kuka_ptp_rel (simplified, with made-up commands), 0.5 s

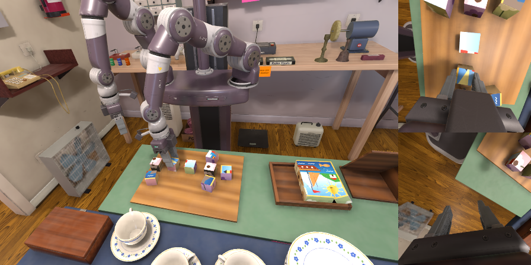R joints 26 14 19 133 0 13 24, 288 -303 901, 0 0 -100, 76 64 0, 60. L joints -44 59 -8 106 -15 30 141, 368 -67 812, 2 16 -99, 99 -12 0, 38. Torso joints 690. Base. Camera 894 202 1357, -78 -22 -59, -20 98 -9

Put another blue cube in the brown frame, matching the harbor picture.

R: PTP_REL {A1 -0.02, A2 -0.04, A3 0.01, A4 0.05, A5 -0.01, A6 -0.03, A7 0.03}
L: PTP_REL {A1 0.33, A2 -5.40, A3 -0.72, A4 2.75, A5 0.86, A6 3.06, A7 -3.49}
L: GRIP(0.0)
